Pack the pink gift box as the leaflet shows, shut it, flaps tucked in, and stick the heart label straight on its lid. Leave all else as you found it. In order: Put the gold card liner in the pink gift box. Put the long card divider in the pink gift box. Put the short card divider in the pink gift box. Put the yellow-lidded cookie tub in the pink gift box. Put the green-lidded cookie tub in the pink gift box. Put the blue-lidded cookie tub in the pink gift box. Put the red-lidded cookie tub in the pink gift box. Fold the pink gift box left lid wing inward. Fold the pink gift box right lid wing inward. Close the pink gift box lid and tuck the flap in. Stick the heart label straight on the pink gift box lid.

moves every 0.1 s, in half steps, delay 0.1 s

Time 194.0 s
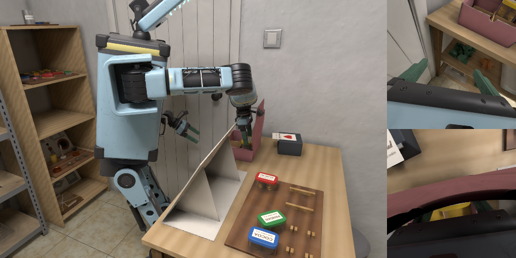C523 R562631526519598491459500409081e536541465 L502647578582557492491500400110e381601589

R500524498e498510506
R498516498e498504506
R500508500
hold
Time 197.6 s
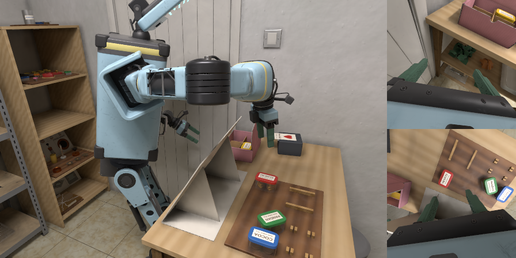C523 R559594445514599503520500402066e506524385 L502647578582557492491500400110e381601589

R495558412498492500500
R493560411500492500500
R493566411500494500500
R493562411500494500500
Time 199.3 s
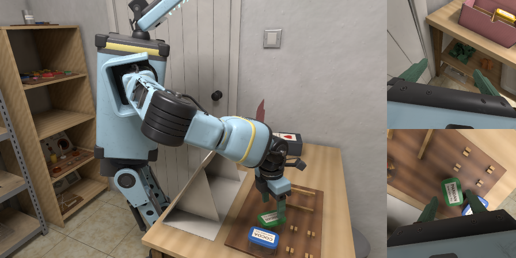C523 R555629403513599504532500405066e486539372 L502647578582557492491500400110e381601589

R500534500
R500526500e504512502
R500514500
hold
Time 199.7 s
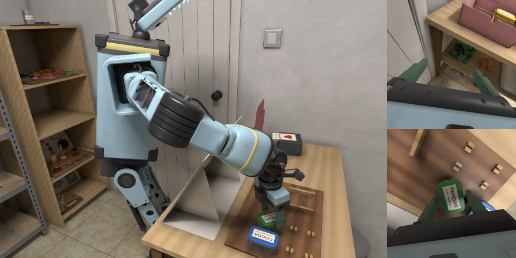C523 R556637403513599504532500405066e489542373 L502647578582557492491500400110e381601589

hold
R500500500500500500460
R500500500500500500460
R500500500500500500460
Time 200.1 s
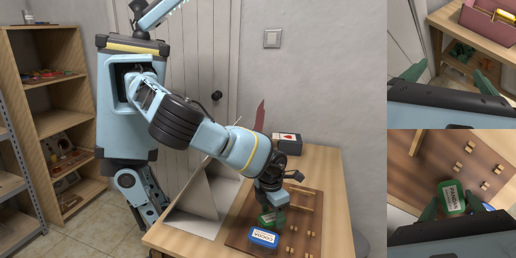C523 R556637402513599504532500405058e489542373 L502647578582557492491500400110e381601589

R500500500500500500490
R500500500500500500490
R500500500500500500490
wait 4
R500462502
R500424504
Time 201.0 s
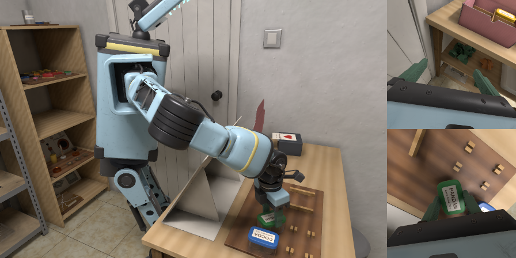C523 R555637402513599504532500405053e489542373 L502647578582557492491500400110e381601589

R499408520500494500500
R500412540500488500500
R503420562500480500500
R502426580500476500500
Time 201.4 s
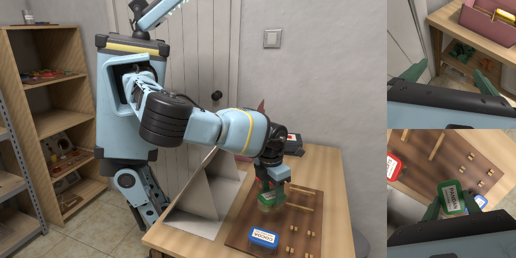C523 R556617408513599505538500407053e484539371 L502647578582557492491500400110e381601589

R501430588500472500500
R501432586500472500500e539476518
R499432586500472502500
R499430586500472502500
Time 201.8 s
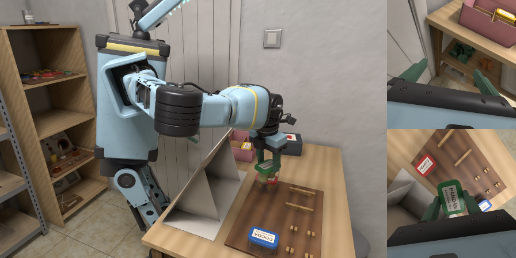C523 R556604425512599507554499416053e490536373 L502647578582557492491500400110e381601589

R501432588500472500500
R501432588502472500500
R499432588502472500500
R499434588500474500500e552460547
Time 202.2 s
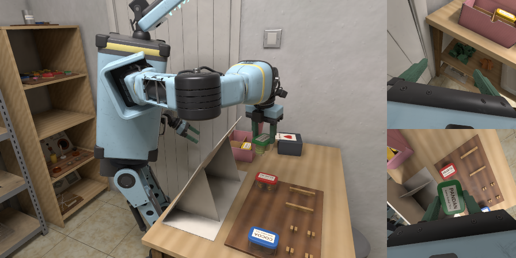C523 R556587446510599510573500431053e501530380 L502647578582557492491500400110e381601589

R497438592500474500500e553454555
R497442594500476500500
R495448596500478500500
R493450600502480500500
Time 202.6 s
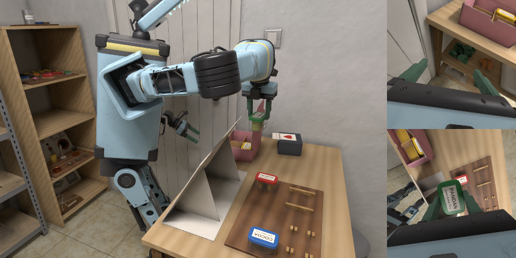C523 R556575464508599511583500445053e512521391 L502647578582557492491500400110e381601589

R490460604502482500500
R486470603500484500500e542468578
R484484605500490500500e540472582
R482498607500494500500e537480586
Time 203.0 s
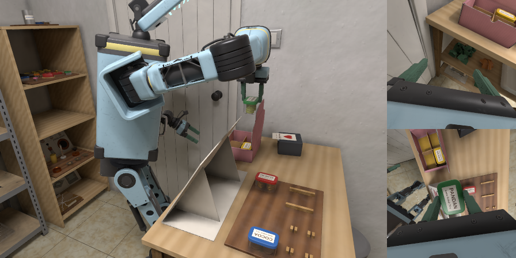C523 R553566489506599512591500458053e522515407 L502647578582557492491500400110e381601589

R480522605e537498588
R482532601e529502586
R487552593e528514582
R491564586e524524579
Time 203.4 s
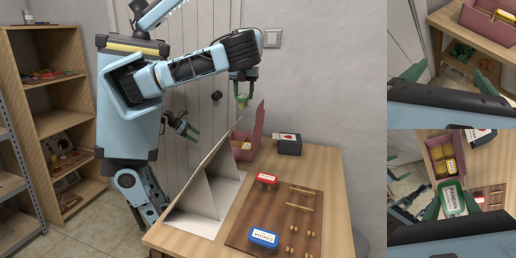C523 R550571511505599512591500459053e530512427 L502647578582557492491500400110e381601589

R496578576e522536573
R500582568e516540567
R505594558e515550563
R507594554e511552559
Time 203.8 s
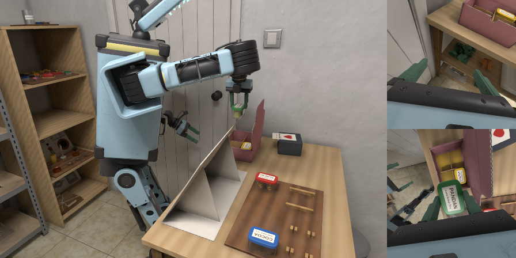C523 R549586526505599512591500459053e535520444 L502647578582557492491500400110e381601589

R507598550e507558556
R509600549e503560556
R509598547e497560556
R508594542e493560554
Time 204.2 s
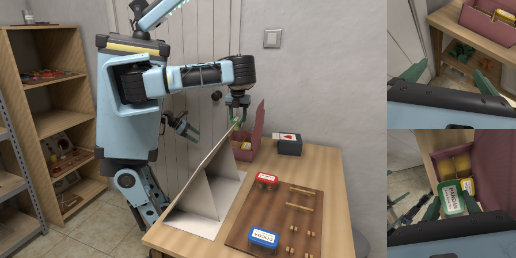C523 R550609539505599512591500459053e537532457 L502647578582557492491500400110e381601589

R507556526
R504520508
hold
hold
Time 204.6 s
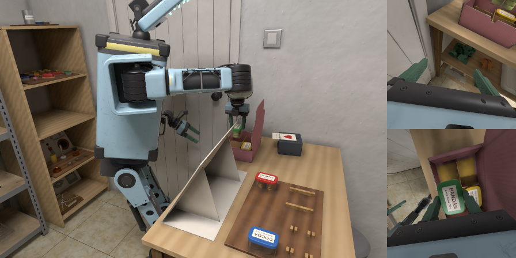C523 R551619544506599512591500459053e536540465 L502647578582557492491500400110e381601589

hold
hold
R509508525
R515516547
R515526553
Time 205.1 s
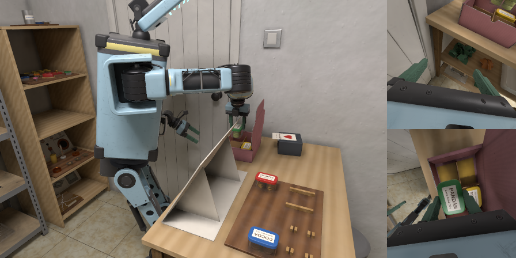C523 R552620546506599512591500459053e535541467 L502647578582557492491500400110e381601589

R514536541
R507550520
R504558504
R502550500
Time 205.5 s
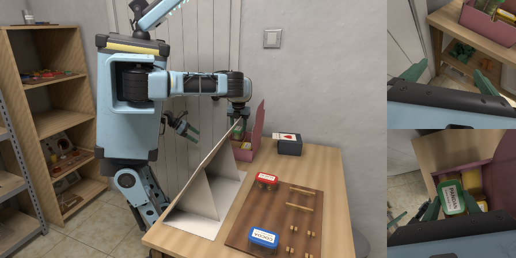C523 R554628555505599512591500459053e531549477 L502647578582557492491500400110e381601589

R500536500e494516508
R500524500
R500516500
hold
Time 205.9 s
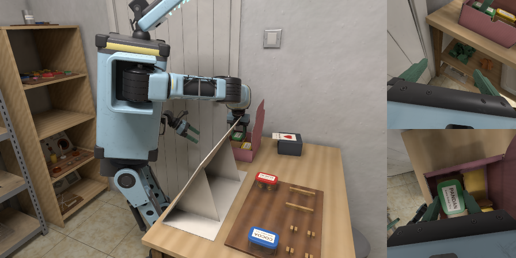C523 R555637555506599512591500459053e530553479 L502647578582557492491500400110e381601589

R500502500
R500500500
hold
hold
R500500500500502500510
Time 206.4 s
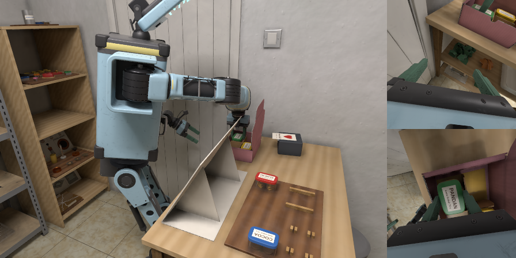C523 R554638555506599512591500459053e530554479 L502647578582557492491500400110e381601589

R500500500500502500505
hold
hold
R500498500
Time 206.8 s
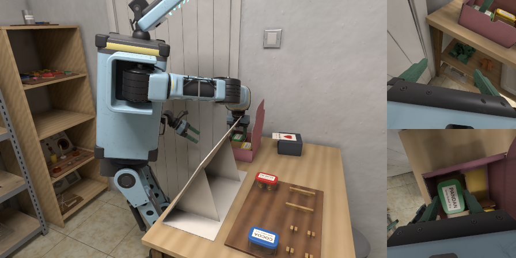C523 R555638555506599512591500458058e530554479 L502647578582557492491500400110e381601589

R500486500
R500470500
R500444498500498500500
R497422490500496500500
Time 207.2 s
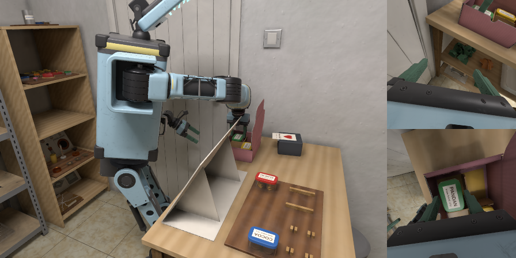C523 R554636555506599512591500458058e530552479 L502647578582557492491500400110e381601589

R492414468498488500500e523436453
R487418443498478500500e524432435
R484422427496472498500
R480426423496470498500
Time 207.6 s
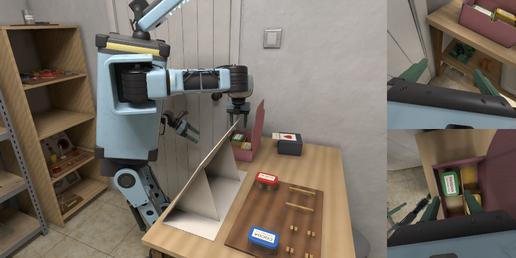C523 R553617548505599512594499467058e535540469 L502647578582557492491500400110e381601589

R480430421496468500500
R482432419494468500500
R482432417494468498500e496450418
R483434415494470498500e490452417
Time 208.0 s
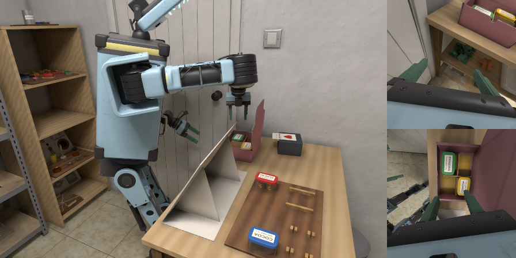C523 R549601531505599511599497489058e537529450 L502647578582557492491500400110e381601589

R485438411494472500500e485462415
R487442409496472500508e481468413
R489446405496472500500e475474408
R491454403496476500500e469482408
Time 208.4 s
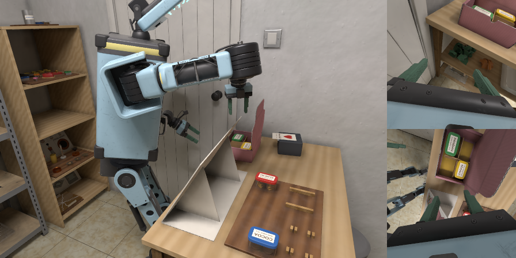C523 R546587512504600509599495511059e533519432 L502647578582557492491500400110e381601589

R495456400496478500500e463486408
R498466396496480500500e459498410
R500474394496482500500e453504409
R504480394498482500500e447506413
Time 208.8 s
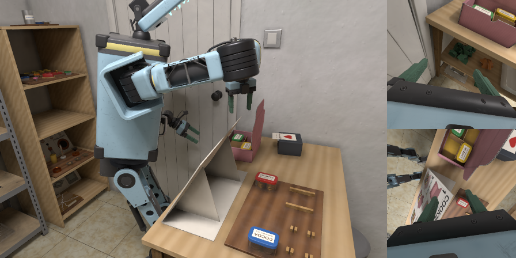C523 R544578490503600507596495528066e526517411 L502647578582557492491500400110e381601589

R504496392496482500500e444516417
R504506392496484500500e442524421
R504514394496482500500e440528427
R502528396496480500500e439534435
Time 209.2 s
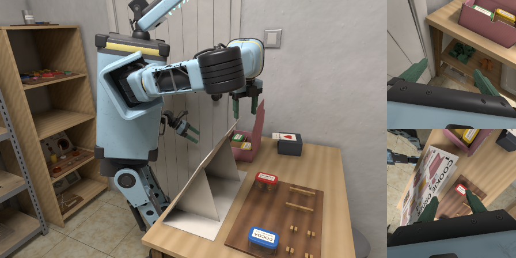C523 R545576467503600506591495540066e513520392 L502647578582557492491500400110e381601589

R502534396496480500500e435538438
R501540400496480500500e437536448
R501548402496478500500e436530454
R501552404496476500500e442532463
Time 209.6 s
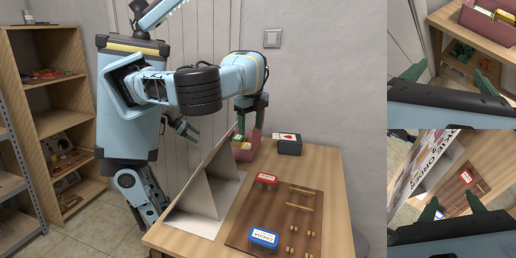C523 R545583445502600505584496554066e499528379 L502647578582557492491500400110e381601589

R501556408498478500500e446532469
R501560408498478500500
R501560410496476500500
R499562412496476500500
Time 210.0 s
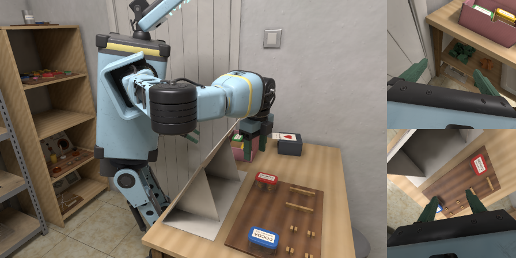C523 R545595424501600504573497568066e486535372 L502647578582557492491500400110e381601589

R501562414496478500500
R501562412496478500500
R499562412496476500500
R499564410496476500500
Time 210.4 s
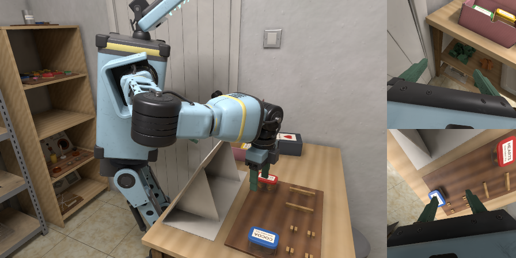C523 R545609405500600502560499580066e478539369 L502647578582557492491500400110e381601589

R499562412498478498500
R500556420498480498500
R501534450498486500500
R501512484
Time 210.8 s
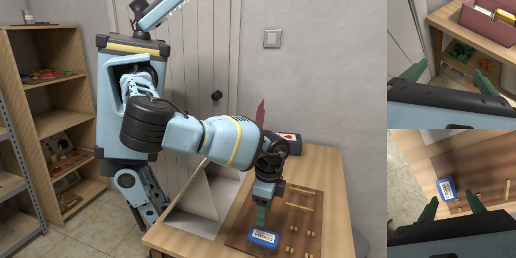C523 R544623386500600501546499589066e474541368 L502647578582557492491500400110e381601589

hold
hold
R500522498
R498544496500498500500
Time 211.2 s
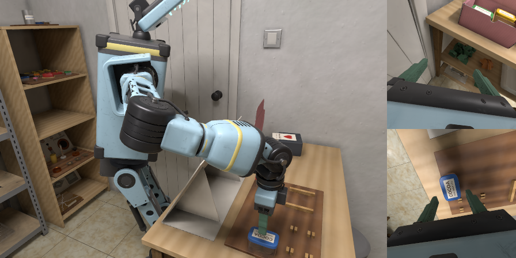C523 R544624384500600500544500590066e475541368 L502647578582557492491500400110e381601589

R498550496
R500544496
R500536498
R498528500
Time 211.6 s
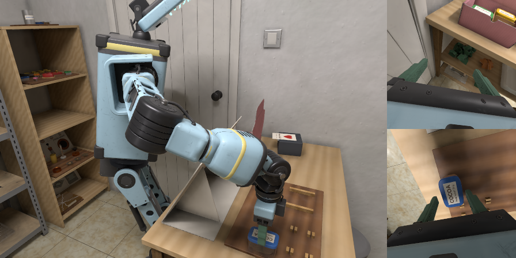C523 R544634383499600500543500590066e478542369 L502647578582557492491500400110e381601589

R500514500
R500504500
hold
R500500500500500500460
R500500500500500500460
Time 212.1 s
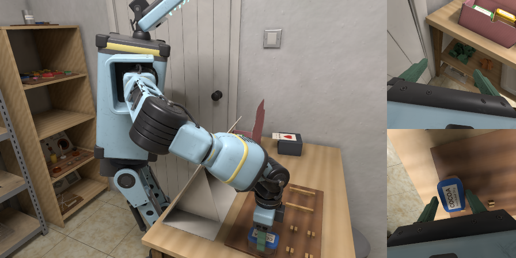C523 R544638383500600500543500590066e480542369 L502647578582557492491500400110e381601589

R500500500500500500460
R500500500500500500460
R500500500500500500490
R500500500500500500490
R500500500500500500490
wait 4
R500462500
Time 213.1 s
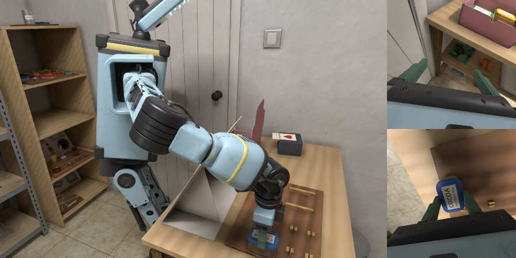C523 R544638383500600500543500590053e480542369 L502647578582557492491500400110e381601589

R500422504
R501406522500508500500
R502414544500518500500
R506424568500526500500
